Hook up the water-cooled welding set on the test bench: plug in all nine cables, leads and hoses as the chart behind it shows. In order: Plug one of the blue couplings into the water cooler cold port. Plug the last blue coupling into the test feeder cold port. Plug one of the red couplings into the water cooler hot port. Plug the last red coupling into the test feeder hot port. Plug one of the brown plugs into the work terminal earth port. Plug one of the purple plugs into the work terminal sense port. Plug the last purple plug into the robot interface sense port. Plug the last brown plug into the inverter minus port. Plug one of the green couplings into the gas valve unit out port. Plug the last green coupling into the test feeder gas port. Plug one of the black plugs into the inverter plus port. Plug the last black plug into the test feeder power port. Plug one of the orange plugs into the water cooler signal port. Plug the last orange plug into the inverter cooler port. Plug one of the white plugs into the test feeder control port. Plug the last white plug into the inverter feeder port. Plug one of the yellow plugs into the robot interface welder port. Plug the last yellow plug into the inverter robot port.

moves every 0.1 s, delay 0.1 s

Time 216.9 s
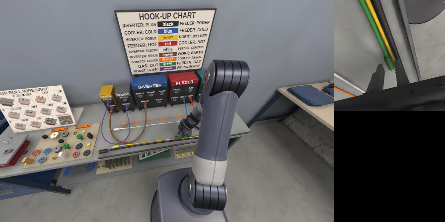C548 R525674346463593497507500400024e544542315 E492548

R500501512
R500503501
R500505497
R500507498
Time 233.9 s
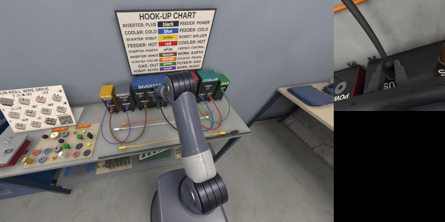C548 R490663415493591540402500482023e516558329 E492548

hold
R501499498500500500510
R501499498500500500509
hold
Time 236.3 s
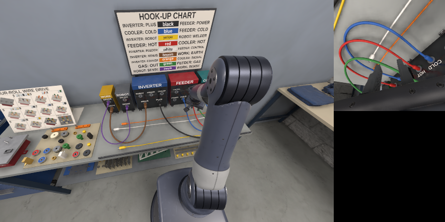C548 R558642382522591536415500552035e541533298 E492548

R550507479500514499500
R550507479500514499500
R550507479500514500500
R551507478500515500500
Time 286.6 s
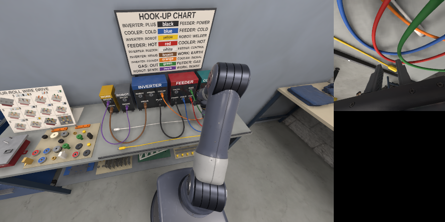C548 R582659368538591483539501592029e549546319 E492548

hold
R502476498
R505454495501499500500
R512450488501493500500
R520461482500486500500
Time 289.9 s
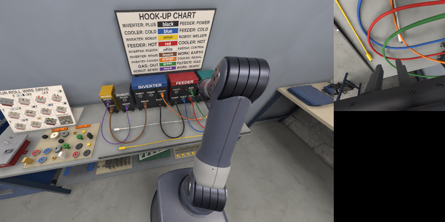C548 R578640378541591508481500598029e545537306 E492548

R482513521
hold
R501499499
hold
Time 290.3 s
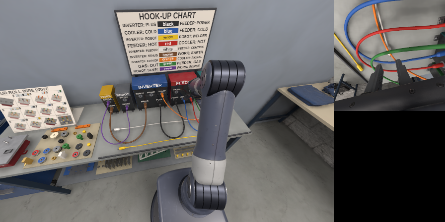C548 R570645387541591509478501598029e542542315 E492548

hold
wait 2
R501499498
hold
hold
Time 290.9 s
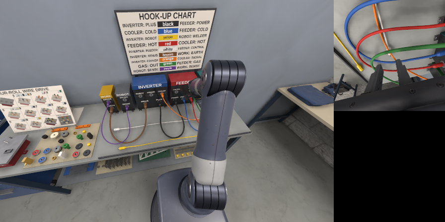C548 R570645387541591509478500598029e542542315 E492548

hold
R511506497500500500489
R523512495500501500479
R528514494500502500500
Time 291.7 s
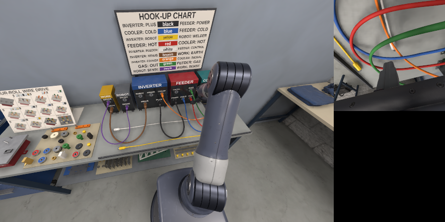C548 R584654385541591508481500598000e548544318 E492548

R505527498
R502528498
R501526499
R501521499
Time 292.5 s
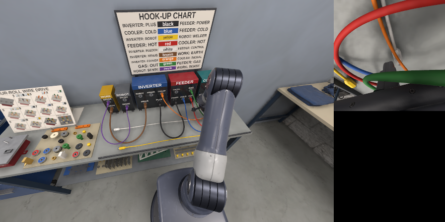C548 R588672385541591508481500598000e552554328 E492548

R499499511500500500529
R498499509
R499499507
R500500504
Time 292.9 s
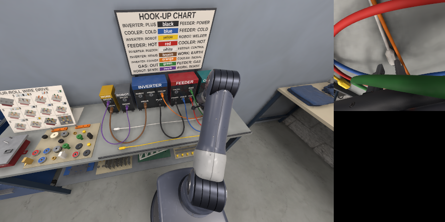C548 R588672390541591508481500598028e553556330 E492548

R500502501
R498505499
R497508498
R496509498
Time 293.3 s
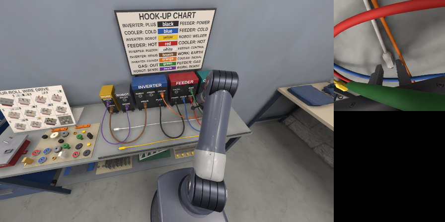C548 R587674390541591508481500598029e552557331 E492548

R496507498
hold
R499501499
hold
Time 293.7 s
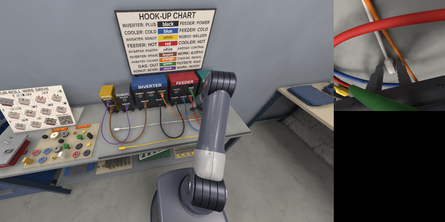C548 R586676390541591508481500598029e552559332 E492548

hold
hold
hold
R500499499500500500471
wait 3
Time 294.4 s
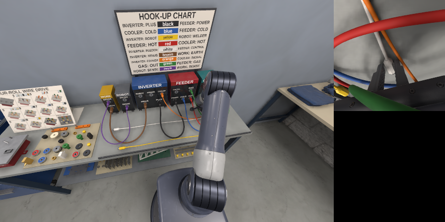C548 R586676390541591508481500598019e552559332 E492548

hold
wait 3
R493485495
R487469491
R494456490
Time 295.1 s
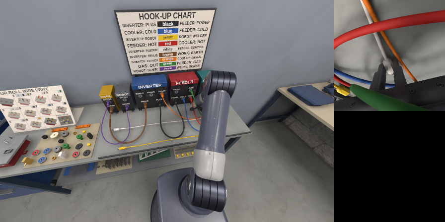C548 R585674389541591508481500598018e551557331 E492548

R508452492500498500500
R523452497500493501500
R532457503500488500500
R538461507500486500500
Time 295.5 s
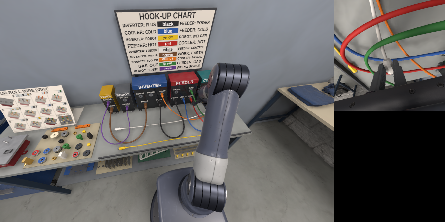C548 R587655387541591510476500597018e551546319 E492548

R540463509500485500500
R541463510500486500500
R537465510500486500500
R518469509500484500500
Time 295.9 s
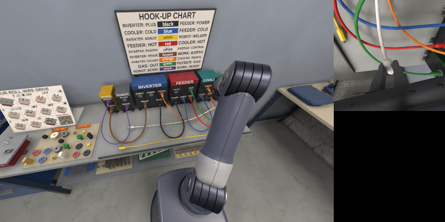C548 R604638391538591518456500590018e557542312 E492548

R497476508500482499500
R482485506501482499500
R475494503500482500500
R470499501500481501500
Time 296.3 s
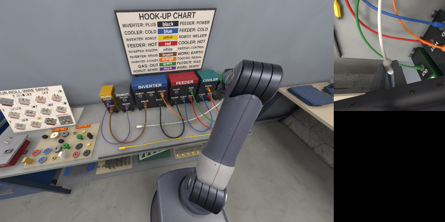C548 R605628394532590528435500576018e557539307 E492548

R464501500500481501500
R458502499500482500500
R453502499500482500500
R452502500500481501500
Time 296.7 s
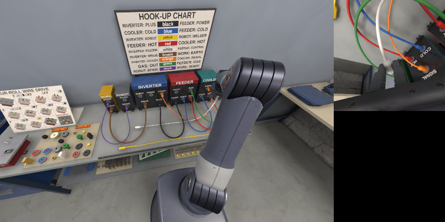C548 R590628395524590535416500555018e553536303 E492548

R452502500500481501500
R455502499499481501500
R458502499500481501500
R462503501500482501500
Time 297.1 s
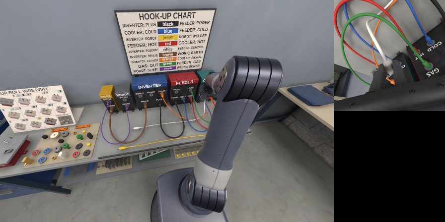C548 R569629395512591540404500529018e547534300 E492548

R466503502500483500500
R463504506500484500500
R458507510500486500500
R456511518500490501500
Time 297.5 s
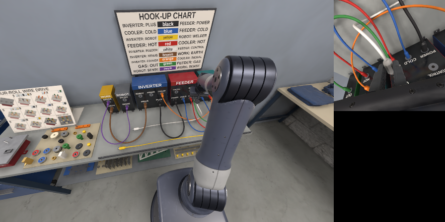C548 R553631396501591542400500502018e544534301 E492548

R456515525500492501500
R459517530500491500500
R464517531500491500500
R475512528500494501500
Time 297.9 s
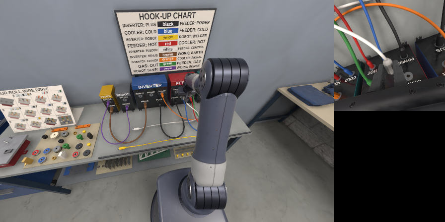C548 R534637407495591541401501487018e538539311 E492548

R486505523
R495501512
R499500503
hold
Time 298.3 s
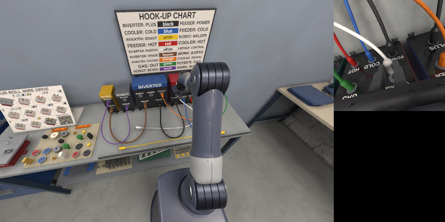C548 R526641416492591541402500482018e536546320 E492548

hold
hold
hold
hold
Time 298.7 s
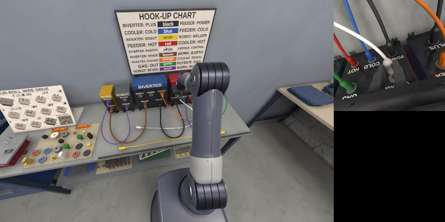C548 R526641417492591541402500482018e536546320 E492548

hold
R500498504
R499498508
R498499508
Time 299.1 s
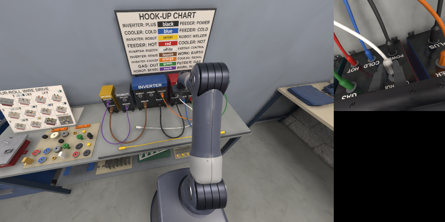C548 R526641418492591541402500482018e536546320 E492548

R498500507
R499499509
R499499509
R498499509
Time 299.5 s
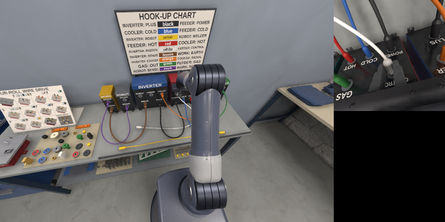C548 R525641422492591541402500482018e535548323 E492548

R498498510
R498498510
R498498511
R499498510
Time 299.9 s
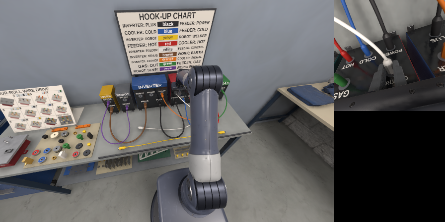C548 R525641425493592539402500482018e535551326 E492548

hold
hold
R500498502
R501498498
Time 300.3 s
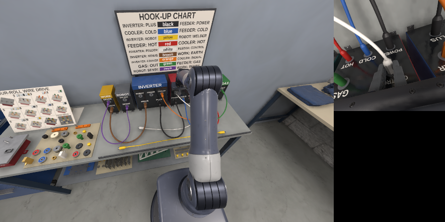C548 R525641425493592539402500482018e535551327 E492548

R501498497
R501498497
hold
hold
R501498497500500500510
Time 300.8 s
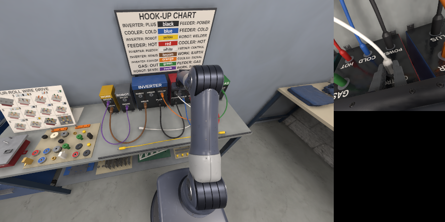C548 R525641424492591541402500482018e535550324 E492548

R501498497500500500509
hold
hold
R500491491500500500503
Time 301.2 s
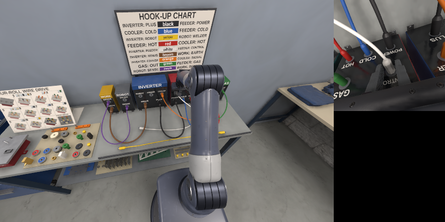C548 R525641423492591541402500482027e535549324 E492548

R498475477
R491471468501496500500
R481486467500488500500
R472500467499484500500
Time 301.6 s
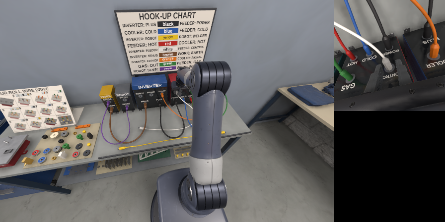C548 R523633416491591542402500480030e535543316 E492548

R466505465500484500500
R465505466500484500500
R470504470500483500500
R472503472500482501500
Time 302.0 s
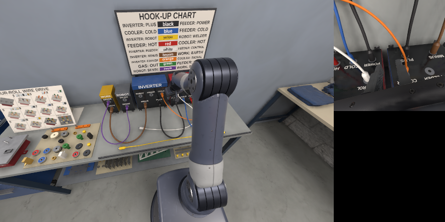C548 R510634401482591538410500457030e532538308 E492548

R471503470499481501500
R468503468499481500500
R466503466500482500500
R468504467500482501500
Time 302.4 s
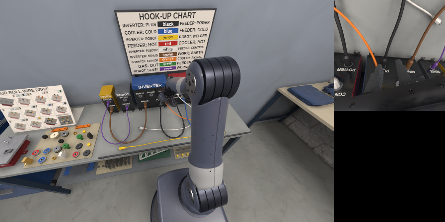C548 R496636388472591531426500433030e530535302 E492548

R472504470500481501500
R474509473500481500500
R474516473499481500500
R475525474499481500500
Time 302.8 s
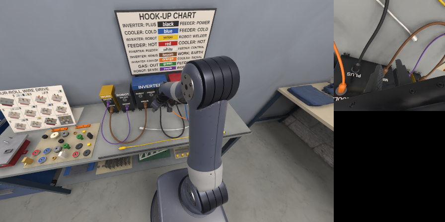C548 R483639375464591523447501415030e526534299 E492548

R478536476500482500500
R482542480500482501500
R486544482500481501500
R491533488500485500500
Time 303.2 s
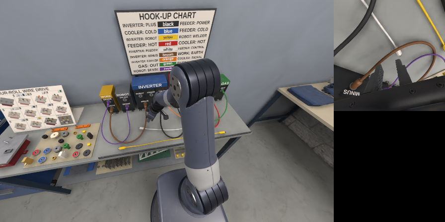C548 R473654365460591511473500404030e520539306 E492548

R496515494500493500500
hold
hold
hold
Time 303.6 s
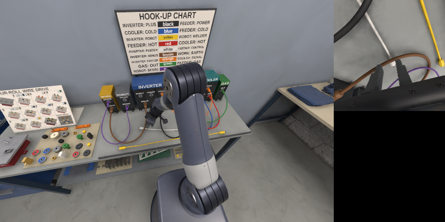C548 R470662362458591506486500401030e517543311 E492548

hold
R499512500500498500488
R497525501500497500500
R497528501500498500500
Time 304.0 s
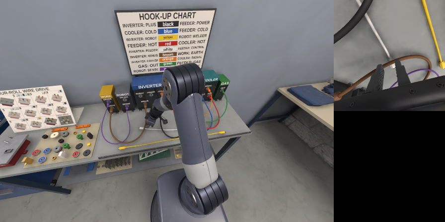C548 R470666362458591505488500401022e516544313 E492548

R500523500
R501516499
R501511499
R501506499
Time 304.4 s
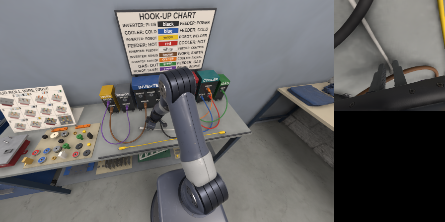C548 R469675362458591504489500401018e513550319 E492548

hold
hold
R501499499500499500482
hold
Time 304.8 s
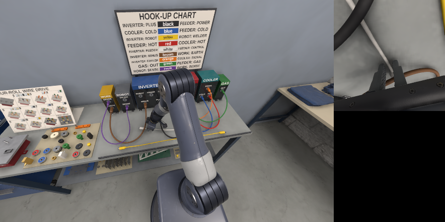C548 R469677362458591504489500401016e512551320 E492548

hold
hold
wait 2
R510499498
R519498497
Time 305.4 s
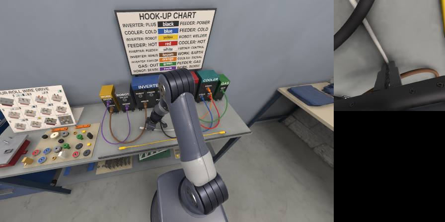C548 R469677362458591504490500401005e512551320 E492548

R523498497
R523499497
R523499497
R521499497
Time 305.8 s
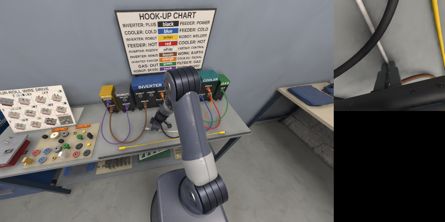C548 R478676361458591504490500401005e517550321 E492548

R513499498
R505499499
hold
hold
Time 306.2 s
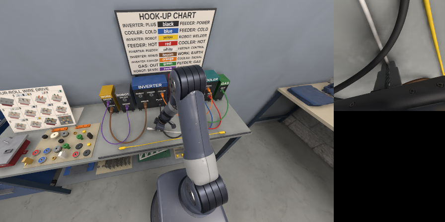C548 R483676360458591504490500401005e521549321 E492548

R501500499500500500526
hold
hold
hold
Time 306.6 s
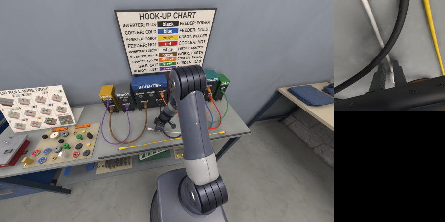C548 R484676360458591504490500401022e521549321 E492548

hold
hold
hold
hold
R491499500500506500500
